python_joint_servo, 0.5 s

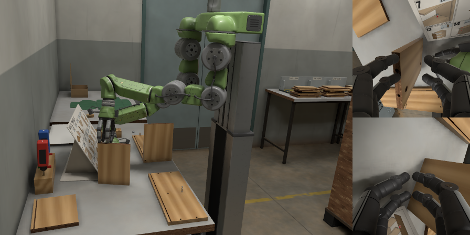R joints -5 -5 50 30 73 -101 -74, 461 2 47, -14 65 -74, -15 73 67, 3, tips 18 -10 147, 18 10 147, -18 9 147, -18 -9 147. L joints -30 -1 80 20 26 -126 144, 517 33 206, 10 30 -95, -30 -90 -32, 40, tips 19 28 146, 18 -28 147, -18 -27 146, -18 28 147. Torso joints 780. Base. Camera 585 1373 704, -27 -92 -28, -96 27 6
right.servo_j([-0.086, -0.080, 0.878, 0.516, 1.278, -1.766, -1.286])
right.gripper.move(0.003)
right.move_thumb(0.018, -0.010, 0.147)
right.move_index(0.018, 0.010, 0.147)
right.move_middle(-0.018, 0.009, 0.147)
right.move_ring(-0.018, -0.009, 0.147)
left.servo_j([-0.527, -0.023, 1.388, 0.344, 0.460, -2.205, 2.508])
left.gripper.move(0.040)
left.move_thumb(0.019, 0.028, 0.146)
left.move_index(0.018, -0.028, 0.147)
left.move_middle(-0.018, -0.027, 0.146)
left.move_ring(-0.018, 0.028, 0.147)
torso.move(0.780)
base.move(0.000, 0.000, 0.000)

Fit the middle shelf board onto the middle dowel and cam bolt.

right.servo_j([-0.087, -0.091, 0.892, 0.522, 1.281, -1.774, -1.275])
right.move_thumb(0.018, -0.009, 0.147)
right.move_ring(-0.018, -0.009, 0.146)
left.servo_j([-0.380, -0.111, 1.518, 0.381, 0.702, -2.251, 2.418])
torso.move(0.777)
